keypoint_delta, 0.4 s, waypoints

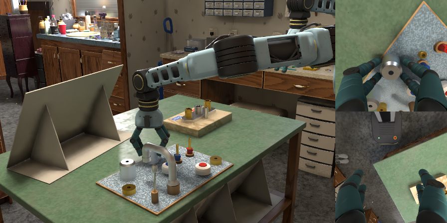R 447 271 1273, 0 100 0, -90 0 -43, 112, tips 19 -66 131, 19 66 131, -19 66 131, -19 -66 131. L -66 468 1023, 0 100 0, 100 0 -9, 42, tips 19 29 130, 19 -29 131, -19 -29 131, -19 28 131. Base. Camera 1356, -1 32 95, 100 3 0

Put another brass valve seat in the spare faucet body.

R500500500 L501480501506499499496499500t500503501i500497500m500497500r500503500 B500500500
